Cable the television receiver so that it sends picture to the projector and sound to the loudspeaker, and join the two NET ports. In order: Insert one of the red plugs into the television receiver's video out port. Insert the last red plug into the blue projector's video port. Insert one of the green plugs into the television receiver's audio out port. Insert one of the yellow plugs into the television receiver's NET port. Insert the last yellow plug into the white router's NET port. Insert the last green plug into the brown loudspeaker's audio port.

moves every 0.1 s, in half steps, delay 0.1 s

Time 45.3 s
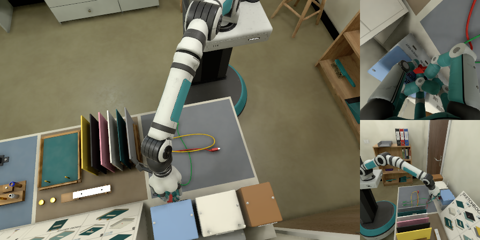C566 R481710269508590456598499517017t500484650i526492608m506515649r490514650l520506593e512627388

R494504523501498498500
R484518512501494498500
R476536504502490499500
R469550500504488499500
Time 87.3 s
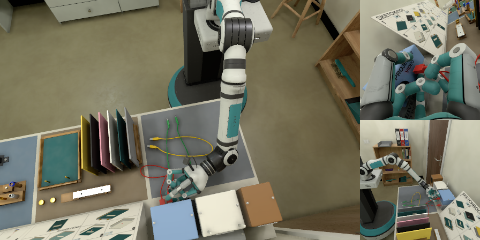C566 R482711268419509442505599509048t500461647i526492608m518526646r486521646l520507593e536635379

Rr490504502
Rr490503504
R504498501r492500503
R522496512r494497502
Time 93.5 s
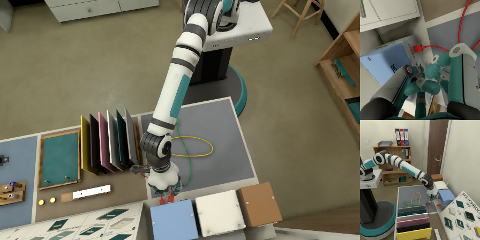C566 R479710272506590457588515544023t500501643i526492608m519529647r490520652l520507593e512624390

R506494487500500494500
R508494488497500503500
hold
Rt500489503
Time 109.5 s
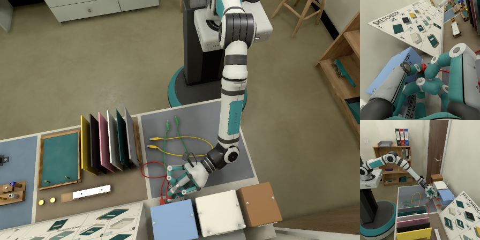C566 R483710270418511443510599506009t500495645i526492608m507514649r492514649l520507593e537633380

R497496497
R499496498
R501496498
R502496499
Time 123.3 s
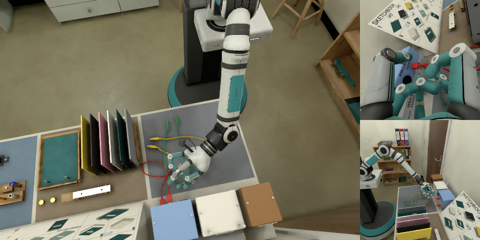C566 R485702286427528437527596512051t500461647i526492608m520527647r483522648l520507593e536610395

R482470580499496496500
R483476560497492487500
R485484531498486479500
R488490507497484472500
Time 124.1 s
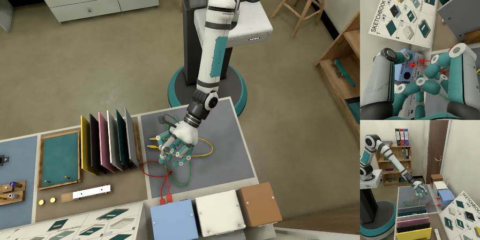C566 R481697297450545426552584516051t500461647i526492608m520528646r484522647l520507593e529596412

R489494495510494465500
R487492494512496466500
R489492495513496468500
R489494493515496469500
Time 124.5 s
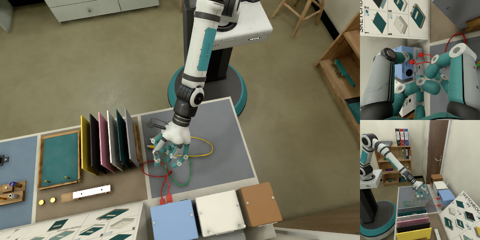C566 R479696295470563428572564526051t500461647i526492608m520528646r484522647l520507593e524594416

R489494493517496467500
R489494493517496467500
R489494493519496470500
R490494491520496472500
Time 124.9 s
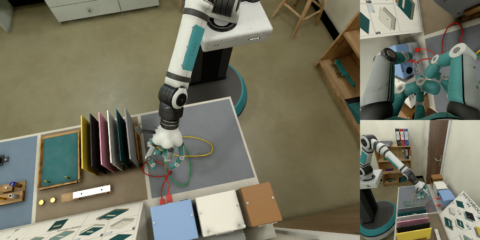C566 R477696294488577438584541535051t500461647i526492608m520528646r484522647l520507593e520597414

R490494491521496475500
R491496489523496475500
R494504478524496482500
R498516462520498487500
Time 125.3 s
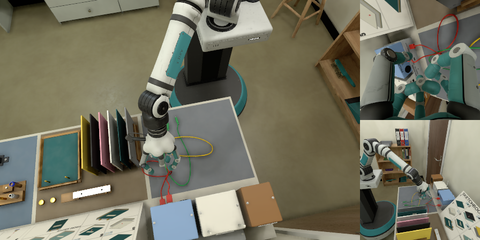C566 R475696291503587450588521542051t500461647i526492608m520528646r484522647l520507593e515602409

R505530443512500493500
R512538433
R514532442
R509522459
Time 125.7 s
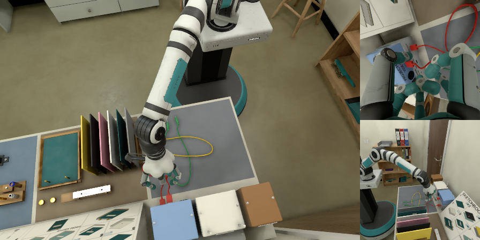C566 R477703278507590458589513544051t500461647i526492608m520528646r484522647l520507593e512616396

R503508480
R501500496
hold
R501498502
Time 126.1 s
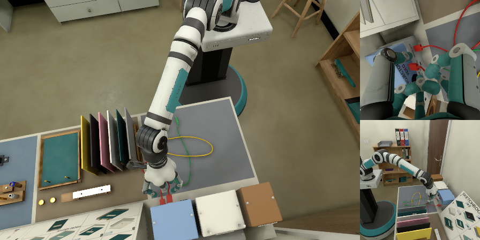C566 R478705274507590457589514544051t500461647i526492608m520528646r484522647l520507593e511621392

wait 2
R507510498498498499500
R514520494
R512522493
R506514493
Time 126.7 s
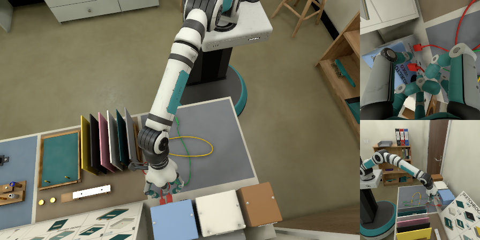C566 R479708273508590457589514544051t500461647i526492608m520528646r484522647l520507593e511622391

hold
hold
hold
R501498502
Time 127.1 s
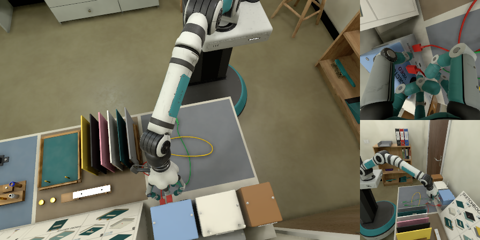C566 R480710272508590456589514544051t500461647i526492608m520528646r484522647l520507593e512624390

hold
R503498503
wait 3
Rt500511503r505494501
Rt500510504
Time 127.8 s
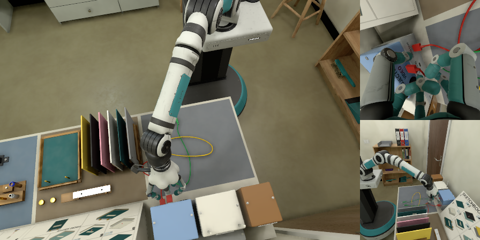C566 R480710272508590456589514544051t500461647i526492608m520528646r484522647l520507593e512624390

Rt500510503r505494500
Rt500513500r504494500
Rt500516498r504493500
Rt500518496r505493499
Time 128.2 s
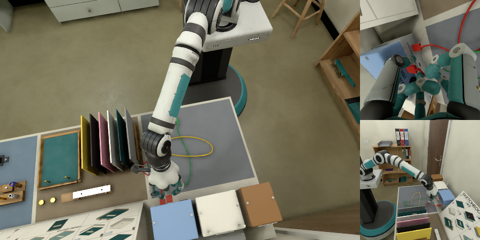C566 R480710272508590456589514544034t500477650i526492608m520528646r490514648l520507593e512624390

Rt500514496r506492497
Rt500518492r506490496
Rt500520490r505489495
Rt500520488r505489495
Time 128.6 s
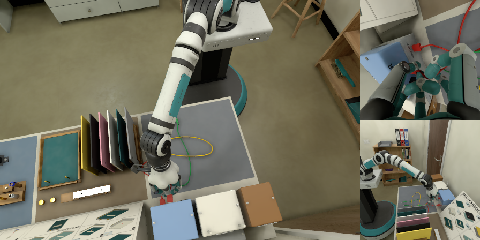C566 R480710273508590457589514544020t500493646i526492608m520528646r494510648l520507593e512624390

Rt500517488
Rt500509493
Rt500499498
Rt500496501
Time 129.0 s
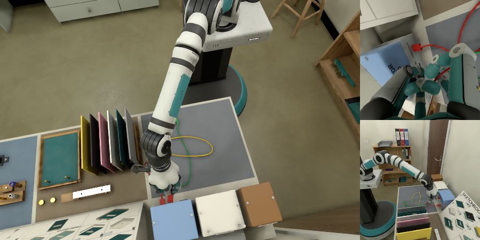C566 R480710272508590456589514544016t500502642i526492608m520528646r495509648l520507593e512624390

Rt500495502
Rt500496502
Rt500497502
hold
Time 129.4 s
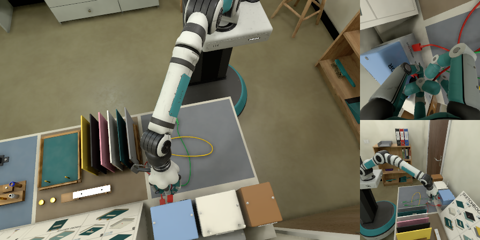C566 R480710273508590456589514544015t500498643i526492608m520528646r494507648l520507593e512624390

hold
hold
hold
hold
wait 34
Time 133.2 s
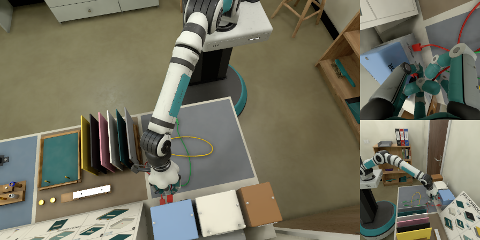C566 R480710273508590456589514544015t500497643i526492608m520528646r494507648l520507593e512624390

Rt500497502r501498498
Rt500486503r496507501
hold
Rt500486502r496507501
Rt500486501r495506500
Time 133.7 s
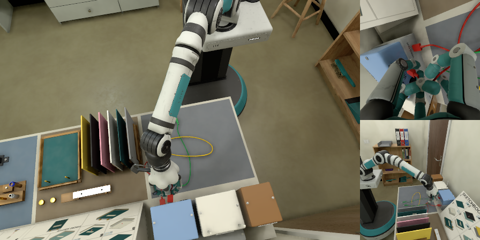C566 R480710272508590456589514544029t500483646i526492608m520528646r492513648l520507593e512624390

Rt500492499r494506500
Rt500499498r494505500
Rr493505500
Rt500502500r493505499
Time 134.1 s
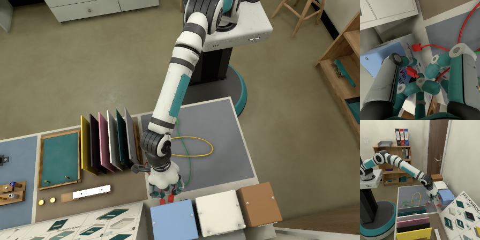C566 R480710272508590456589514544038t500477645i526492608m520528646r487519647l520507593e512624390

Rt500499501r493504499
Rt500498502r494504499
Rt500499501r498502499
Rr502499500
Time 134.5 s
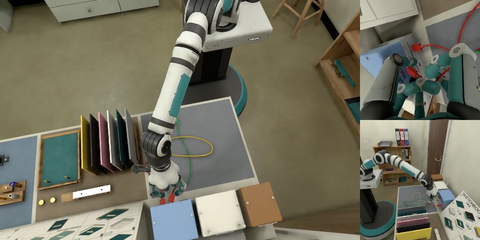C566 R480710272508590456589514544043t500476646i526492608m520528646r481523646l520507593e512624390

Rt500501499r504497501
Rr504497501
hold
R502498501501502498500t500501500r502499500
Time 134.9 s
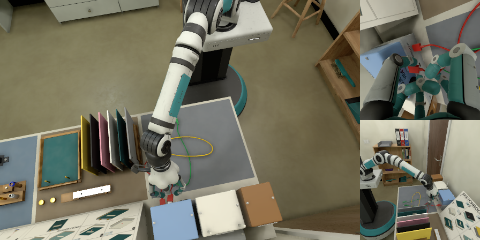C566 R480710272508590456589514544040t500477645i526492608m520528646r484521647l520507593e512624390

R502496499497508495500
R505496497496514493500
R506494500496518491500
R507494498496518491500
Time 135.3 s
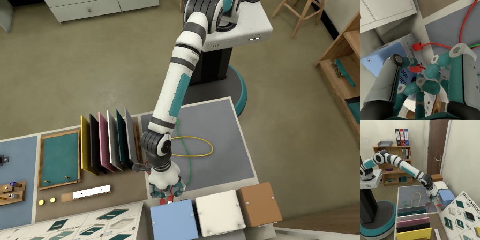C566 R481710272508588454593510535039t500478646i526492608m520528646r485520647l520507593e512623391

R505494497496518493500
R504494499496518493500
R504492499496518491500
R504490499496518491500
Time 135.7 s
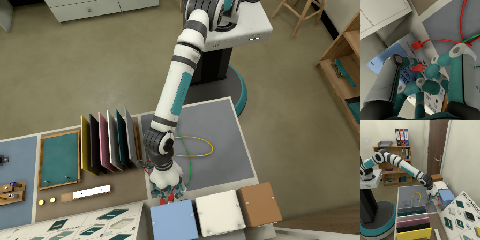C566 R482709271507587450597504522039t500478646i526492608m520528646r485520647l520507593e513621392

R504492501498518491500
R502492501498516493500
hold
hold
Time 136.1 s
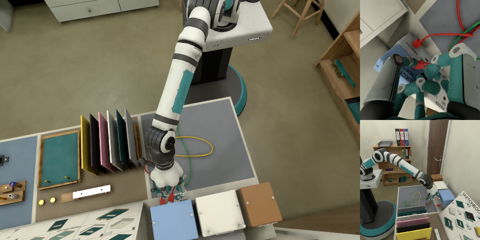C566 R482708270506586449599500511039t500478646i526492608m520528646r485520647l520507593e513620392

hold
Rt500498500m496494501r503496500
hold
Rt500498500m496494501
Rm494492499
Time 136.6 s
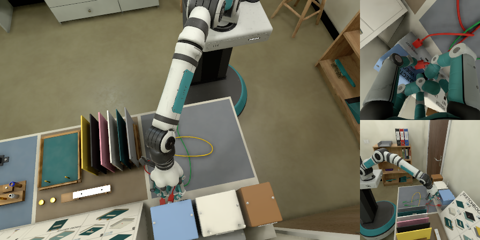C566 R482708270506586449599500512034t500476646i526492608m517524648r488517647l520507593e513620392

Rm495493499
hold
Rt500498501
hold
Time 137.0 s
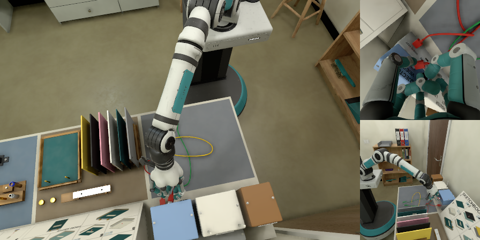C566 R482708270506586449599500512028t500474646i526492608m512517647r488516647l520507593e513620392

hold
Rt500501500m505506499r497504500
hold
Rm505507499r498503500
Rm506509501
Rm505508501
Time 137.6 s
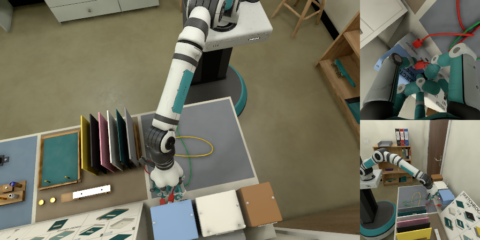C566 R482708270506586449599500512035t500475646i526492608m516522645r486519647l520507593e513620392

hold
hold
hold
Rt500501500
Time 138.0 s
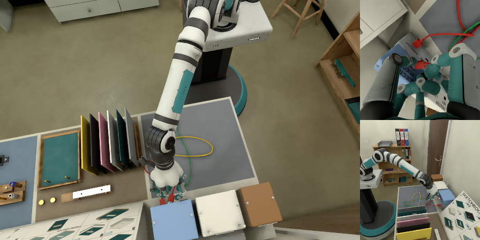C566 R482708270506586449599500512040t500477646i526492608m521530647r486520647l520507593e513620392

Rt500502499
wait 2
R503500503492502506500
R505504504485502510500
R507506504480502513500
R503506503480504513500
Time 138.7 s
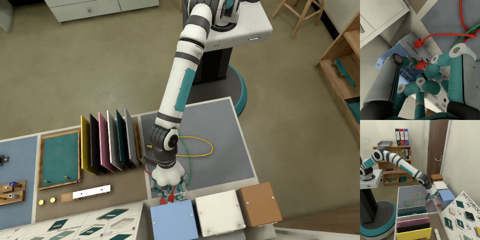C566 R483709270501582442599506511040t500477645i526492608m521530647r486520647l520507593e515616395

R503508505482504514500
R503506503482502514500
R503506503485502510500
R499504502488502507500
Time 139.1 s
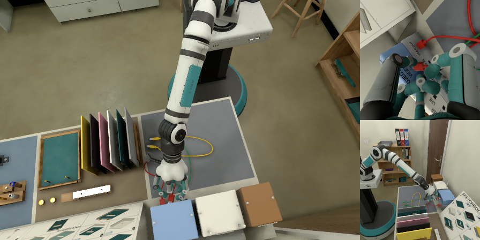C566 R483711270492572431598517507040t500477645i526492608m521530647r486520647l520507593e517613396

R499504502490500506500
R499504504492502506500
R499508502492502506500
R500510500
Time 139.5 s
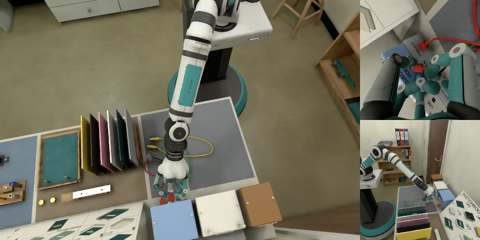C566 R483712270488567427598522504040t500477645i526492608m521530647r486520647l520507593e518613396

R500508500498500501500
hold
hold
hold
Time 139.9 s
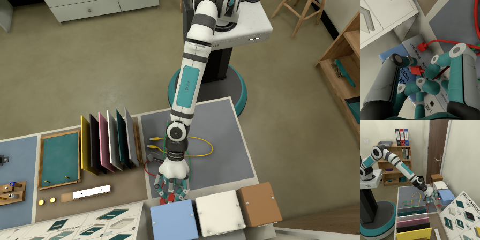C566 R483713270487566426597523504040t500477645i526492608m521530647r486520647l520507593e518613396

hold
R500498500499498496500
R498500499497496489500
R496500501497496487500
R497500503497496487500
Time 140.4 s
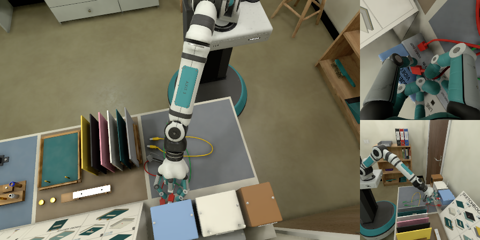C566 R482714270492565425598518505040t500477645i526492608m521530647r486520647l520507593e516614396

R499500502497496487500
R498500501497496489500
hold
hold
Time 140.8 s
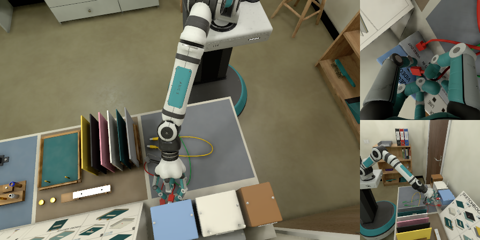C566 R482714270500564423599509508040t500477645i526492608m521530647r486520647l520507593e514615395

R502498501500498500500
hold
hold
Rt500510500r505494500
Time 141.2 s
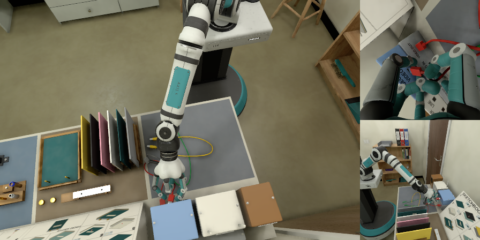C566 R482714269501564423599509508040t500477645i526492608m521530647r486520647l520507593e513616395

Rt500509503
Rt500510502r504494500
Rt500512498r504493500
Rt500518494
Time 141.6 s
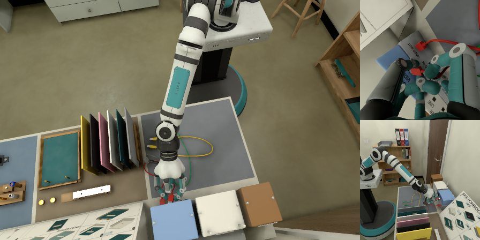C566 R482714269501564423599509508032t500485648i526492608m521530647r489516648l520507593e513616395

Rt500523488r503493499
Rt500525484r503491499
Rt500517489r504488497
Rt500507494
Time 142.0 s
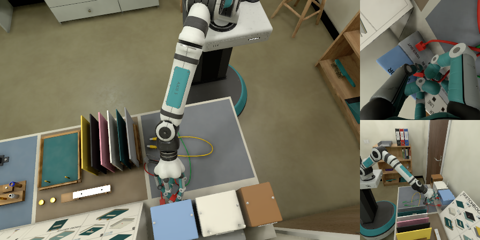C566 R482714270501564423599509508028t500500643i526492608m521530647r486525654l520507593e513616395

Rt500497499
hold
hold
Rt500500499
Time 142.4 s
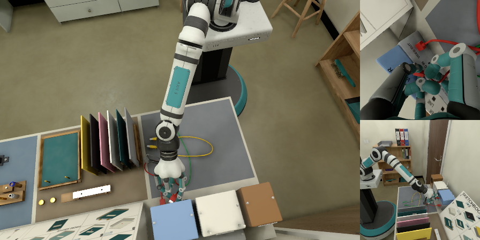C566 R482714270501564423599509509029t500494644i526492608m521530647r487521653l520507593e513616395

Rt500504497
Rt500507494
Rt500511492
Rt500514490
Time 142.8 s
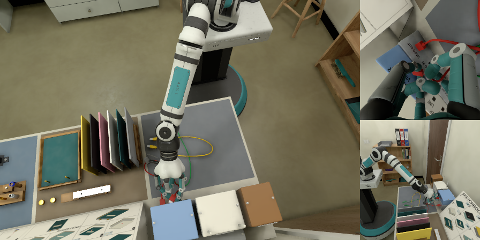C566 R482714270501564423599509509029t500494644i526492608m521530647r487520653l520507593e513616395

Rt500516489
hold
hold
Rt500492507
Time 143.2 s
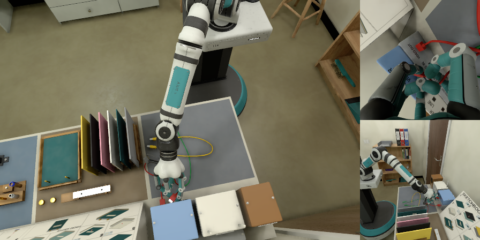C566 R482714270501564423599509508027t500500640i526492608m521530647r486523654l520507593e513616395

R504496501t500488509
R505496514t500487508
R505496528t500496502
R508496531504496499500t500507495
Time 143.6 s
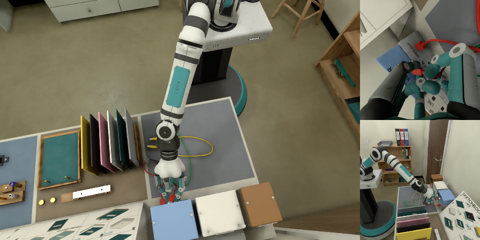C566 R483714271501564423599509509032t500485650i526492608m521530647r487515652l520507593e514613397

R513500528509492498500t500512494r503493498
R515502521513488497500
R517504513516486496500t500513492r504491497
R518504511516488496500t500513491
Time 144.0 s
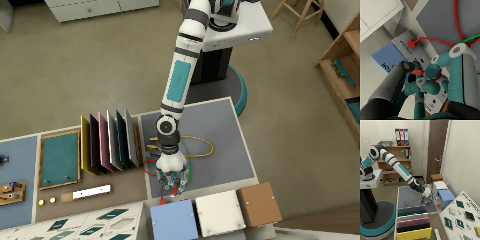C566 R486714277507570429598507516030t500491647i526492608m521530647r485518653l520507593e514612398

R517504513515488498500t500513491r505489496
R518504511515486498500t500513490
R518504511516486496500t500512490
R518504511516486496500t500511491
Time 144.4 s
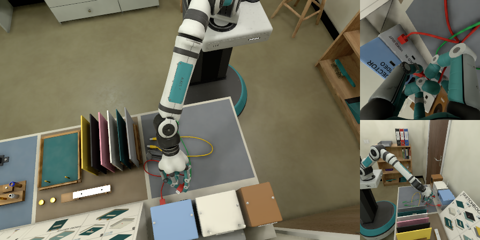C566 R489716279514577437597503525028t500497642i526492608m521530647r482520654l520507593e514613398

R518502511513486497500
R518504511513488497500
R518504511516488496500
R518504511516486496500
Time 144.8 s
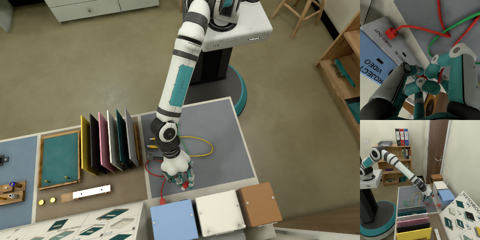C566 R494718282522583450593496536029t500501639i526492608m521530647r479521655l520507593e513616395

R518502509515486498500
R520504510515486498500
R520504510516486496500
R518502511514488495500
